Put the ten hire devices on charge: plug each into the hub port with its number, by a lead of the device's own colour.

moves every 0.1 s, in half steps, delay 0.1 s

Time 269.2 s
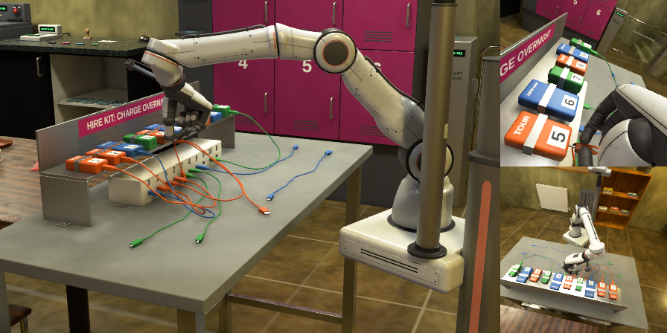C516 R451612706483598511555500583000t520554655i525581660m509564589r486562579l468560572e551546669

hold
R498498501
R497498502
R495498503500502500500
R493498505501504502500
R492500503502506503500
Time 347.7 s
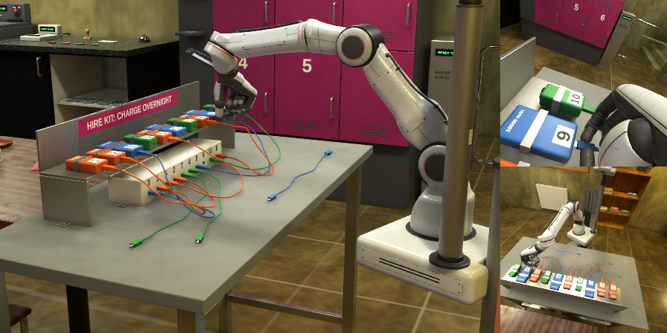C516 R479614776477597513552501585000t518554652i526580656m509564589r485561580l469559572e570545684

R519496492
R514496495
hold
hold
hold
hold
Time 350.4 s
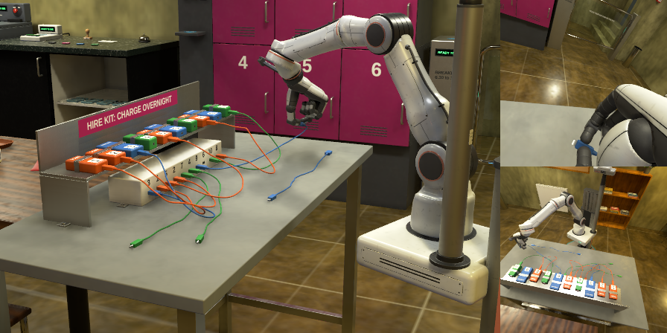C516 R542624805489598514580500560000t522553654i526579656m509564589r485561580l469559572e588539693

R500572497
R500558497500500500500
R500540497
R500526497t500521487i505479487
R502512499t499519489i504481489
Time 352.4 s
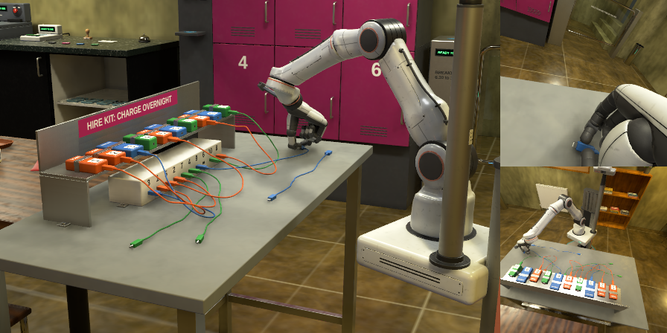C516 R542644805490598514580500560000t516553653i526579656m509564589r486562579l468559572e585542697

R502502499t500499500i500501500
hold
Rt501498500i500502500
Rt500497500i499503500
R502502499t501494500i499506500m500499502r500499501l500499501
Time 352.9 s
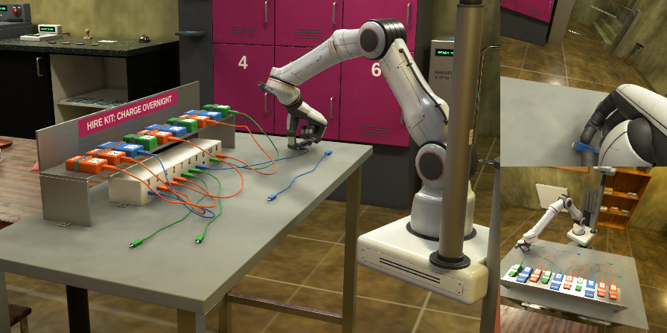C516 R542644805490598514580500560000t515552653i526580656m509564589r486562579l468559572e585542697

Rt505493501i499507500m500499507r501498506l500498505
Rt507495502m500497511r501498505l501496506
Rt506499502i500502501m500498511r500497509l502498507
Rt504501501i500500501m500500508r499499506l501499503
Rt502502500m500500503r499500505l501500502
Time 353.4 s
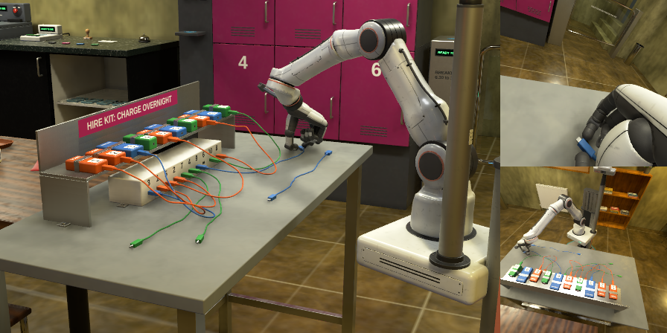C516 R542645805490598514580500560009t523545655i525588657m509561601r486558587l469556579e585542697

Ri500499500m500500503r500500503l500500502
Rr500500503
Rl500500502
Rm499501501r500499502l501500503
hold
Rl501500502
Rm500500501
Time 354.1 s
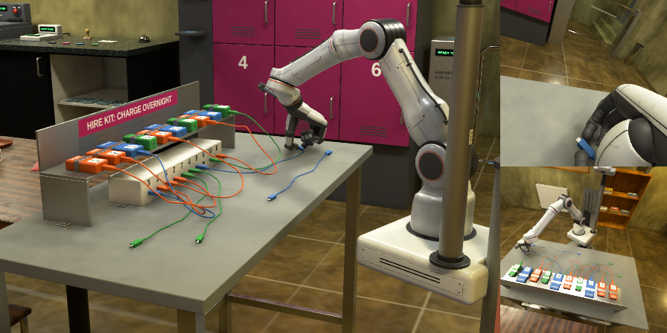C516 R542644805490598514580500560007t524546655i525588657m508562605r486557594l470556584e585542697

hold
R499498498
hold
hold
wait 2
R503486498
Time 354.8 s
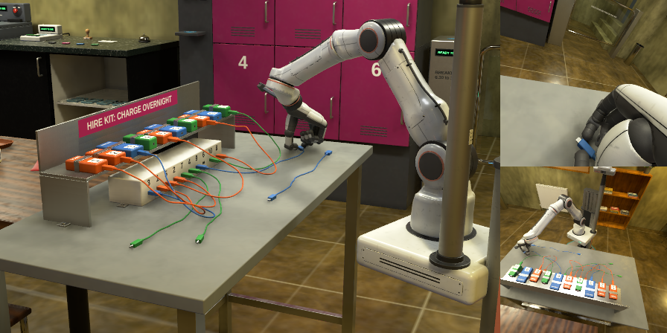C516 R541644805490598514580500560007t524546655i525588657m509561605r486557594l470556584e585542697

R504472495
R511456485
R519454475
R522466472
R519486475
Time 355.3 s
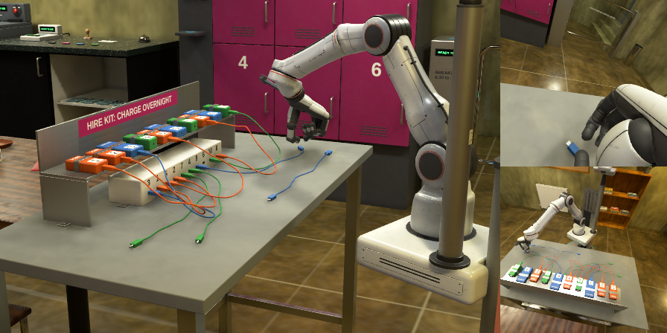C516 R544637802490598514580500560007t524546655i525588657m509561605r486557594l470556584e588538693

R511496485
hold
hold
R497502502500512500500
R493506507500524500500
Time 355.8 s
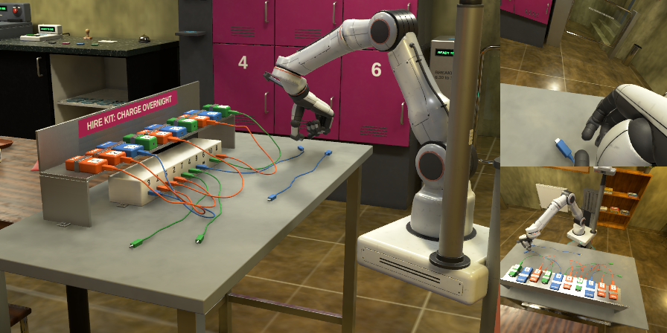C516 R546635798490598514580500560007t524546655i525588657m509561605r486557594l470556584e590536690

R488512514500538500500
R485518518500548500500
R488530514499538498500
R493540507500524500500
R500534503
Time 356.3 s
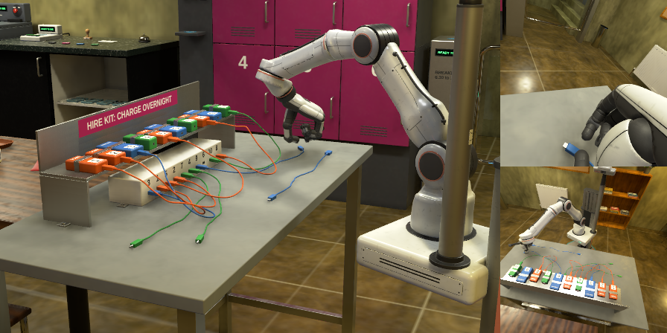C516 R543638802495598517594499533007t524547655i525588657m509561605r486557594l470556584e580547701

R502522499500502500500
R502510499
hold
R502500499
hold
Rt500502500i500497500
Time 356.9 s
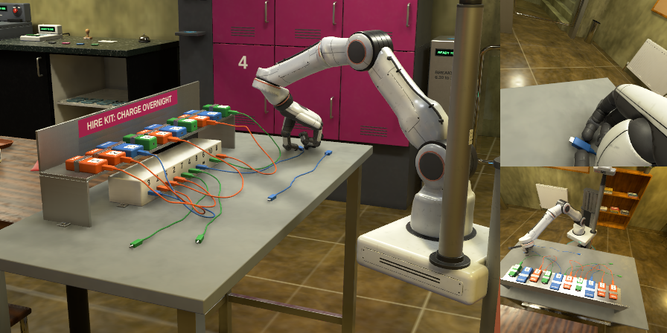C516 R543645802496598517596499527006t524547654i525587657m509561605r486557594l470556584e578550703

Rt500504500i500495500
Ri500495500
Rt500503500i500495500
Rt500503500i500495500
Rt500498500i500499500
Rt502507496i502492495m500500498r500500498l500500499
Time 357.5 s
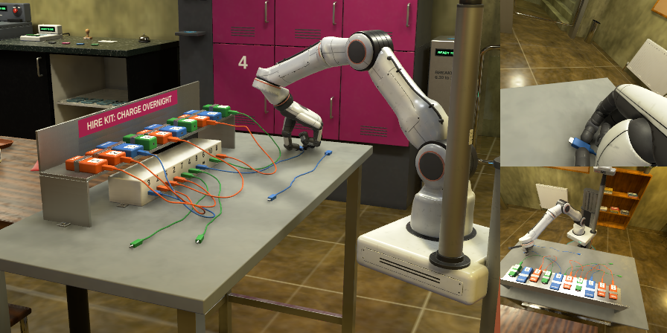C516 R543645802496598517596499527000t524551655i526582657m509561605r486557594l470556584e578550703

Rt503517491i504483490m500499495r500500496l500500496
Rt504524487i505477486r500500496l501501496
Rt503523488m500500495r500500496l501501496
Rt502521490i502480488m500500495r500500496l501501496
Rt502517492i503484491r500500496
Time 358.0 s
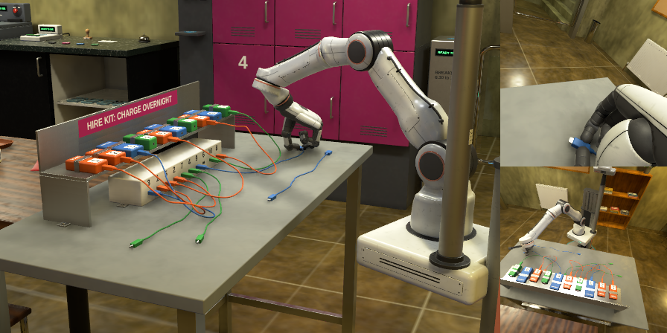C516 R543645802496598517596499527000t524552654i526580656m509561599r486557589l470556580e578550703

Rt502512494i502488493m500500496r500501496l500501497
R502496499t502511495i502489494m500500496r500501496l500501497
R502484499m500500496r499501496l500501497
R502470499m500500496r499501496l500501497
R500448500
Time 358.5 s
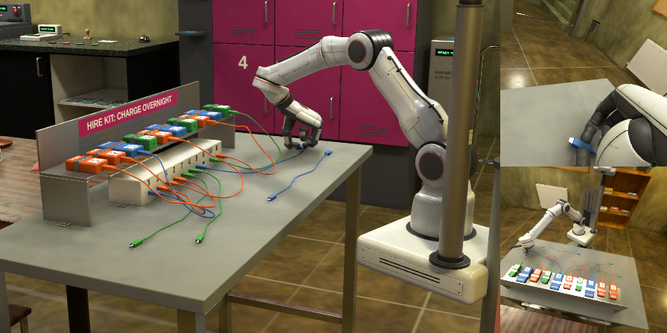C516 R543643802496598517596499527000t524552654i526580656m509561592r486558582l470558574e579550703

R502428499m500502498r500502498l500501498
R502402499t502512495i502488494
R498388497500498500500m500502499r500502499
R481386484500488500500t502515493i503485492r499502499
R459392470500476500500t503517491i504483490m500501499
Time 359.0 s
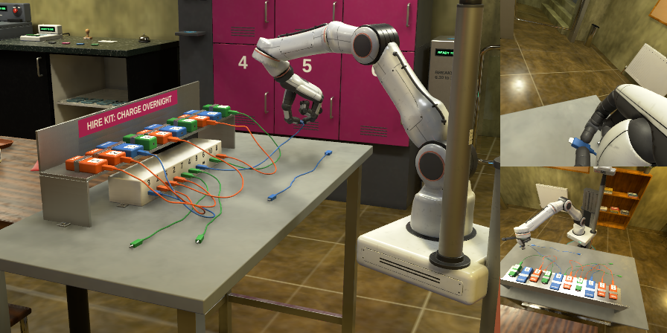C516 R542620802495598517596500528000t524552654i526580657m509563589r486560580l469559572e581546699

R435418450500464500500t503520490i504481489
R416446437500452500500t503522489i502479487
R405470428500446500500t503524487i499477485
R401484426500444500500t505524487i504476484
R399496427500444500500
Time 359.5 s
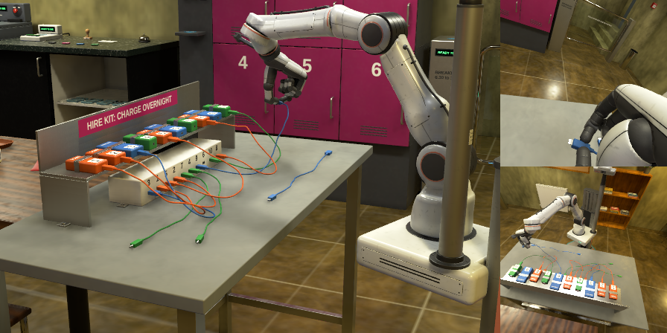C516 R521603787490599514577499564000t523552654i526580657m509564589r485561579l469559572e583538687

R397502431500446503500
R398512439500450503500
R403522453500456503500
R420538481500472503500
R441544507
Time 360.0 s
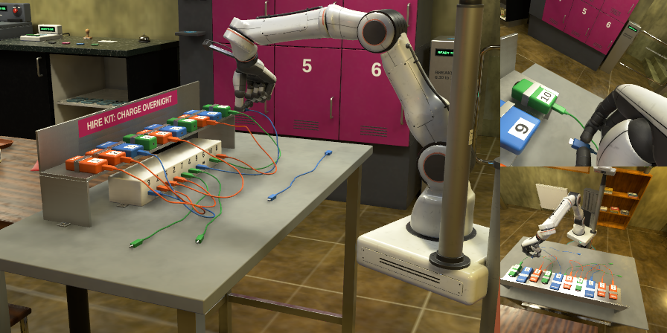C516 R493606771486599508541499591000t523552654i526580657m509564589r485561579l469559572e582535679

R460536516
R473520514
R487506506
R498502504t506523487i505478485
R501498502t505518490i504481488m500501499r500501498l500501499
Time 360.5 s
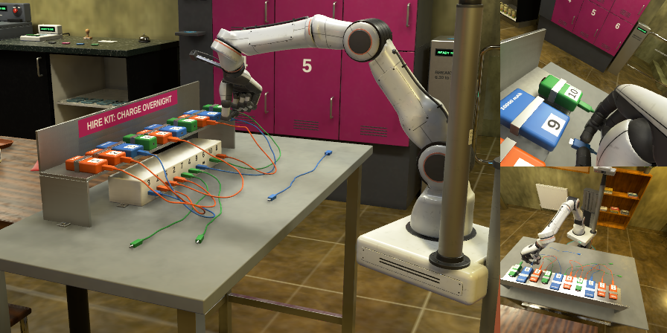C516 R485613773485599507540500592000t523552654i526580657m509564589r485561579l469559572e574541682

R503498500500500503500t505514493i503485491m500501497l500501498
Rt504510495i502489494m500501498r500502498l500501499
Rm501500500r500501500l501500500
Rt502511495m500499502r500500501l501499501
hold
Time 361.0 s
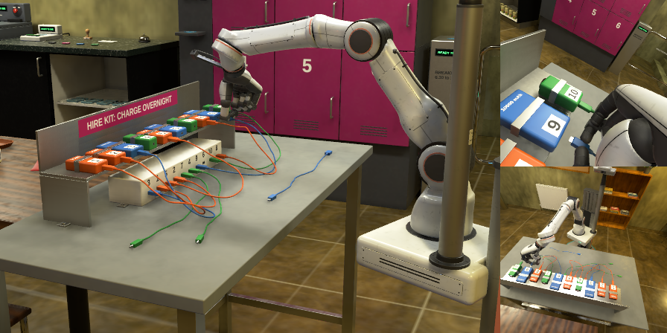C516 R484613773484598507539500592000t526552654i526580657m509565587r486562578l468560571e574541682

R503498500
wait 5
R498498504502496499500
R491498509502494496500
R490498507
R493500505502500499500
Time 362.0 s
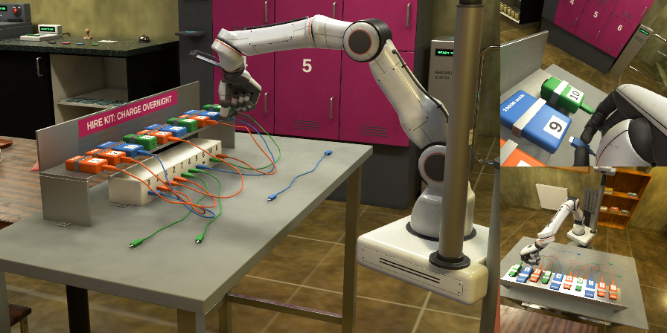C516 R483613775485599507537499593000t526552654i526580657m509564588r486562579l468560571e573542683

R495498503
R497498502501502502500
R496498501501506504500
R494498502502510506500t501512494i502488493l501500501
Rt502515493i503486492m500500501
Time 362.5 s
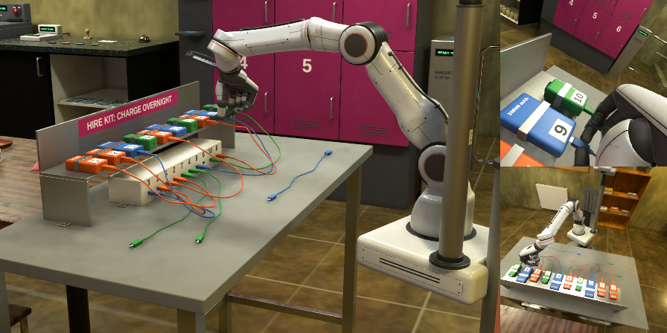C516 R482613775485598508539498592000t525552654i526580657m509564588r486562579l468560571e571544684

R496500501t503517491i504483490
Rt504520490i504481488
Rt505522489i502478486
Rt506523487i499477484
hold
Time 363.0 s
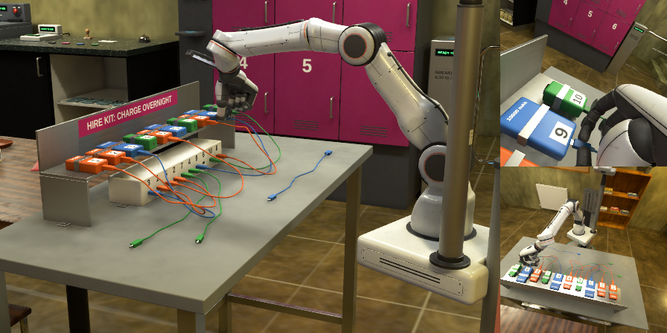C516 R481613776483598510542498591000t522553654i528580657m509564589r486562579l469560572e571544684

hold
R509498496499496498500
R521498492498490494500
R523498491498490494500t506522488i505478486m500500499
R514498495t505523487i505478485
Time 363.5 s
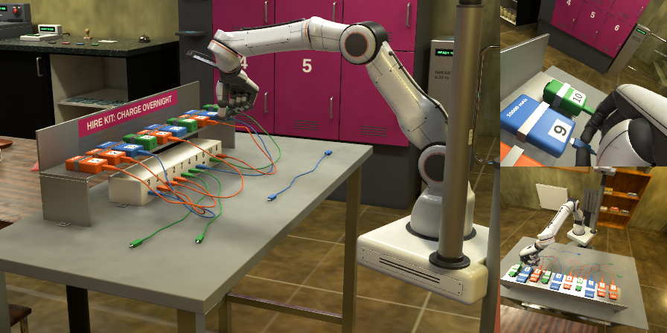C516 R483613775485599508539498592000t524552654i526580657m509564589r486562579l469560572e572543683

Rt505525486i505477485
Rt504521489i504480488
Rt503516492i503484491m500501498r499501498l500501498
Rt503512494i502488493
Rt503511495i502489494m500500499l500500499
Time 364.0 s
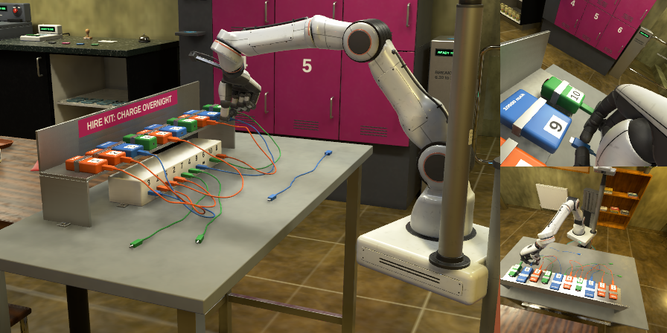C516 R484614774486599508537498593000t525552655i526580657m509564588r486562579l469560571e574542683

Rm500500501r500500501l501499501
hold
hold
hold
R497498502
R492498503497500500500
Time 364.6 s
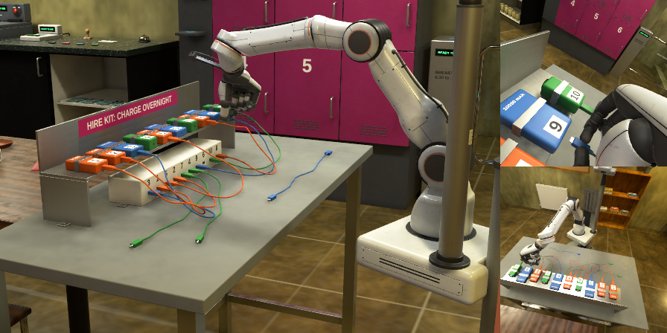C516 R484614774486599508537498593000t525552655i527580657m509565588r485562579l468560571e574542683

R492498503m500499501l501500501
R495496503
R495496503500502500500
R494498502501504502500
R494500502501506504500
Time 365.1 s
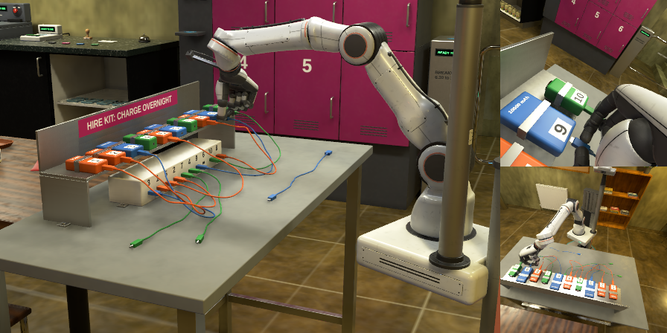C516 R482613775487599506538499593000t525552655i527580657m509564589r485562579l469560572e571544684

R494498502502508506500t502512494i501488493r500499500
Rt503515493i502486492
Rt504518491i503484490
R497498500500500500500t504520489i504481488
Rt505523488i505479487
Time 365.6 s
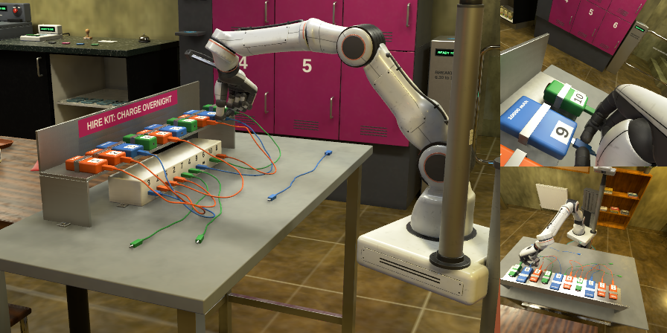C516 R481613776484598508542499591000t524552654i526580657m509564589r486561579l469560572e570545685

Rt505525486i505477485
hold
hold
hold
hold
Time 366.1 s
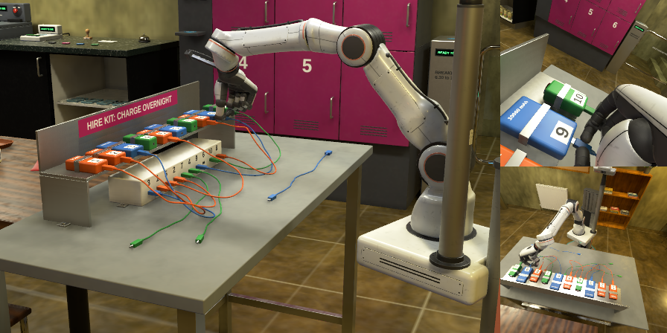C516 R481613776484598508542499591000t525552654i526580657m509564589r486561579l469560572e570545685

hold
hold
R494500502501504502500
R491500501502508503500
R490500500501508504500
R490500500501508504500
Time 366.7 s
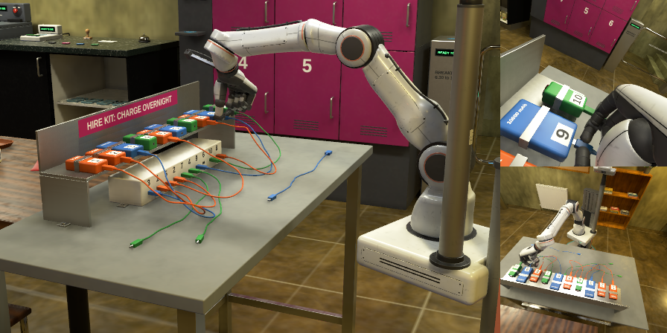C516 R480613776483598510545499589000t524552654i526580657m509564589r486561579l469560572e569546685

R488502501503510505500
R486500500502508503500
R487498499501504502500t505523488
hold
hold
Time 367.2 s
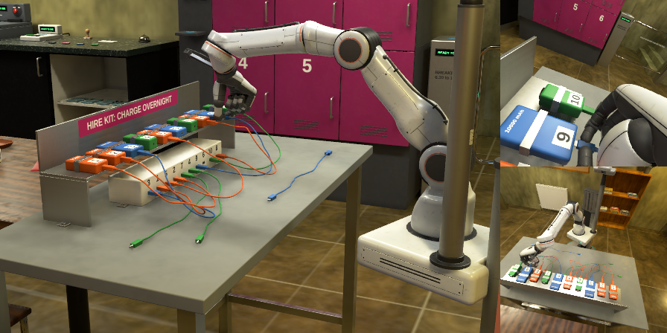C516 R480614776480597513553500585000t521554653i526581657m509564589r486561579l469560572e568547685

hold
hold
hold
R492498499500496500500
R498498497498486494500
R505496497496478491500
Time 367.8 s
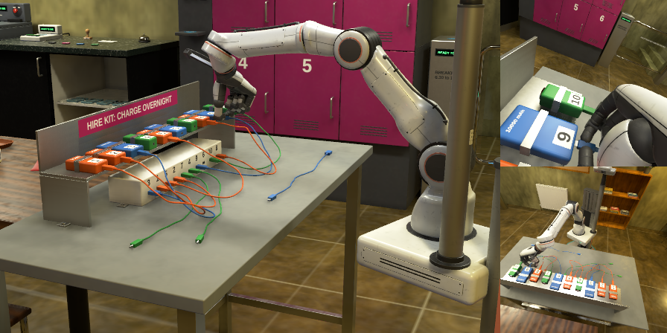C516 R479614776480597512553500585000t520554653i526581657m509564589r486561579l469560572e568547685

R512496496495476489500
R517498496496480491500
R520498493
R520494493
R513496494500500500500
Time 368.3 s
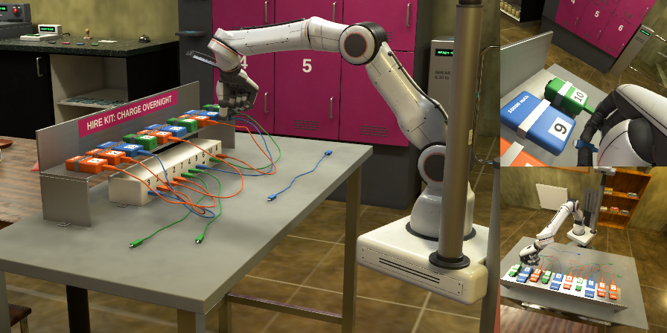C516 R483613775486599506538499593000t521554653i526580657m509564589r486561579l469560572e572544684

R506498498
hold
hold
R509490499
R518480497
R533470501501504502500
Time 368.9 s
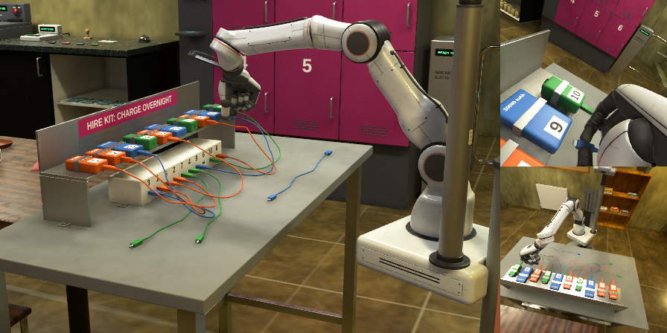C516 R484613774486599506538499593000t521554653i526580657m509564589r486561579l469560572e573542683

R547468508500508503500
R562470522500514503500
R573476537501518502500
R579488552500522500500
R580496561500526500500
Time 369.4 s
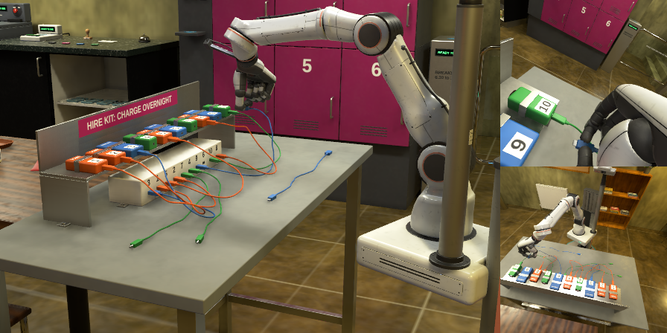C516 R497606779485598508546500589000t521554653i526580657m509564589r486561579l469560572e581537682

R577506568500528500500
R575512567499528498500
R571518570499526498500
R571524570502526499500
R569534566502526499500
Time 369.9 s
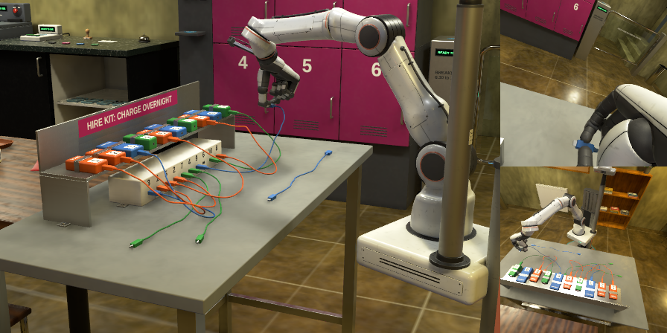C516 R518608797487599511566501575000t521554653i526580657m509564589r486561579l469560572e583540690

R562548559502524499500
R548568547502518499500
R533582533502512499500
R519588516502508499500
R507588503
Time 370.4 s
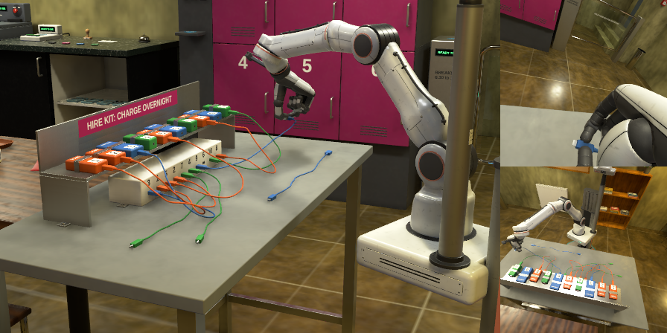C516 R532624812489599513579500561000t521554653i526580657m509564589r486561579l469560572e581546700

R500576497
R500560497
R502542499
R502528499
R502512499
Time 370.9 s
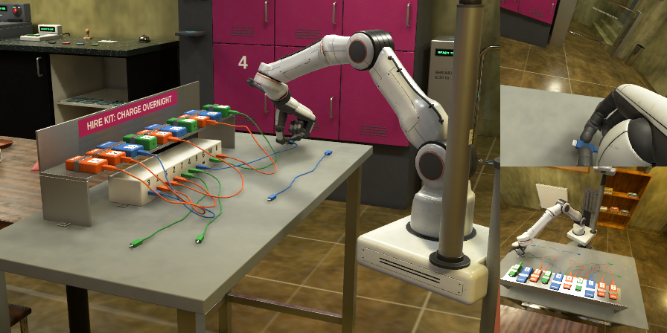C516 R533643813490599514580500559000t521554653i526580657m509564589r486561579l469560572e579550703

hold
hold
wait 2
R499498498
hold
hold
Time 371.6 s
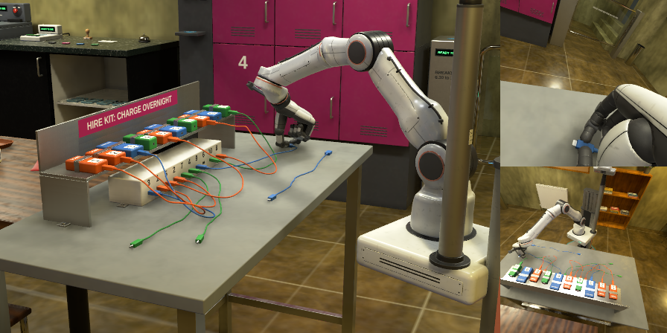C516 R533645812490599514580500559000t521554653i526580657m509564589r486561579l469560572e579551704

Rt506523487
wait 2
Rt503512494i502488494
Rt500500501i500499500l500500501
Rt500499500i500501500l500500501
R502498499t500499500i500501500l501500500
Rt500498499i500502499l501500500
Rt500498499i500502499
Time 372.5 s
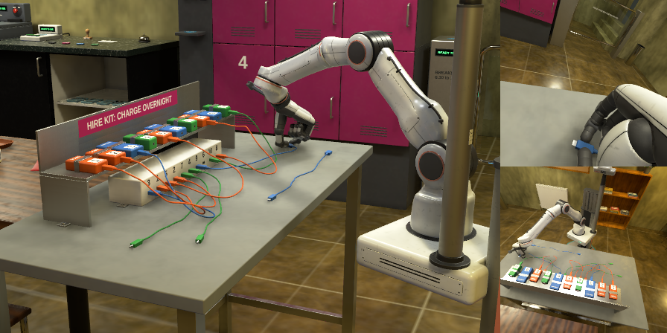C516 R533644812490599514580500559000t521552654i526582657m509564589r486561579l468560573e579551704

Rt502495500i499505499m500499506r500498505l501497503
Rt503495501i499504500m500497510l500498504
Rm500497511r500498510l501497508
Rt502499501m500500509r500498507l501500505
Rm500501506r500500505l501500503
